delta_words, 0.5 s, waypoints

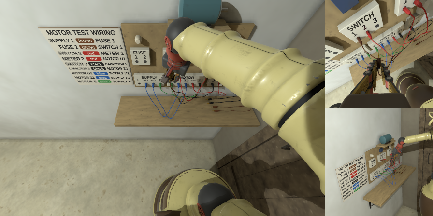R 50 401 462, 1 89 46, 88 22 -42, 11. Base. Camera 742, 0 81 59, 100 0 0

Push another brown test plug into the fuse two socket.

R left 114 up 2 away 49 tipnear 1 ccw 19 tipright 9 close 11 B500500500
